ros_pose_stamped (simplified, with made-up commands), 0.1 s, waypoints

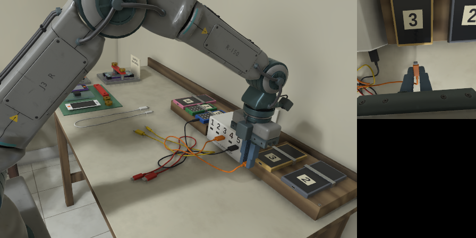R 612 -155 890, 1 0 -100, -9 -100 0, 11. Base. Camera 92 -486 1278, 58 68 -44, 78 -62 8
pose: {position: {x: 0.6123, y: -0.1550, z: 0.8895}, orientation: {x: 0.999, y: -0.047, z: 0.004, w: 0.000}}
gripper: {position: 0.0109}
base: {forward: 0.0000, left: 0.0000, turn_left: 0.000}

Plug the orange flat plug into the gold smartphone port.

pose: {position: {x: 0.6316, y: -0.1590, z: 0.8740}, orientation: {x: 0.998, y: -0.061, z: 0.008, w: 0.001}}
gripper: {position: 0.0000}
base: {forward: -0.0001, left: 0.0000, turn_left: 0.000}
